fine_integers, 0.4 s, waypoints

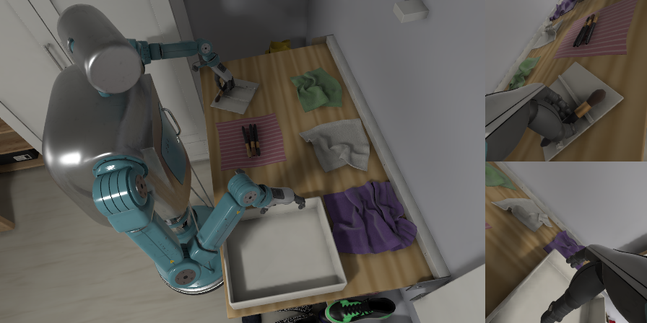R 420 -210 952, 0 0 -100, 100 0 0, 96, tips 15 -12 123, 21 106 124, 4 106 125. L 323 513 807, -15 9 -98, -82 54 17, 15, tips 15 -31 124, 21 -62 125, 5 -62 125. Base. Camera 318 -638 1915, 1 55 -84, 98 -18 -11
41977,-20952,95214,-22200,-22195,21,9600,1508,-1207,12306,2121,10568,12423,405,10636,12531,32285,51311,80652,14523,-26798,-2353,1544,1531,-3130,12401,2096,-6154,12518,451,-6195,12538,0,0,0

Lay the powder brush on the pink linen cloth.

41977,-20950,95214,-22199,-22195,19,9600,1500,-1198,12309,2123,10560,12426,403,10630,12534,32312,51311,80643,14524,-26798,-2353,0,1631,-4530,12001,2017,-5160,12182,451,-5795,12338,0,0,0
